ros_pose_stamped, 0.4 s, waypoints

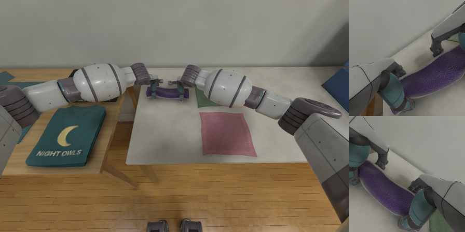R 807 -42 21, 0 3 -100, 100 7 0, 76, tips 22 11 153, 30 106 155, 6 110 154. L 821 127 22, 0 -4 -100, -100 6 0, 68, tips 22 -18 154, 29 -106 156, 6 -106 154. Base. Head 0 54. Camera 192 0 623, 58 0 -81, 0 -100 0
right_pose: {position: {x: 0.8072, y: -0.0416, z: 0.0207}, orientation: {x: -0.682, y: -0.731, z: -0.012, w: 0.012}}
right_gripper: {position: 0.0758}
right_thumb: {thumb_x: 0.0216, thumb_y: 0.0114, thumb_z: 0.1531}
right_index: {index_x: 0.0297, index_y: 0.1057, index_z: 0.1546}
right_middle: {middle_x: 0.0057, middle_y: 0.1095, middle_z: 0.1544}
left_pose: {position: {x: 0.8208, y: 0.1272, z: 0.0216}, orientation: {x: 0.684, y: -0.729, z: 0.012, w: 0.013}}
left_gripper: {position: 0.0683}
left_thumb: {thumb_x: 0.0217, thumb_y: -0.0175, thumb_z: 0.1539}
left_index: {index_x: 0.0291, index_y: -0.1061, index_z: 0.1556}
left_middle: {middle_x: 0.0061, middle_y: -0.1063, middle_z: 0.1544}
base: {forward: 0.0000, left: 0.0000, turn_left: 0.000}
head: {pan: 0.001, tilt: 0.950}

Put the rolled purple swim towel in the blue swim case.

right_pose: {position: {x: 0.8063, y: -0.0419, z: 0.0183}, orientation: {x: -0.683, y: -0.730, z: -0.009, w: 0.016}}
right_gripper: {position: 0.0711}
right_thumb: {thumb_x: 0.0216, thumb_y: 0.0137, thumb_z: 0.1532}
right_index: {index_x: 0.0297, index_y: 0.1040, index_z: 0.1546}
right_middle: {middle_x: 0.0057, middle_y: 0.1050, middle_z: 0.1543}
left_pose: {position: {x: 0.8210, y: 0.1271, z: 0.0215}, orientation: {x: 0.684, y: -0.729, z: 0.012, w: 0.013}}
left_gripper: {position: 0.0513}
left_thumb: {thumb_x: 0.0217, thumb_y: -0.0246, thumb_z: 0.1528}
left_index: {index_x: 0.0301, index_y: -0.0980, index_z: 0.1541}
left_middle: {middle_x: 0.0061, middle_y: -0.0946, middle_z: 0.1538}
base: {forward: 0.0001, left: -0.0001, turn_left: 0.000}
head: {pan: 0.001, tilt: 0.952}
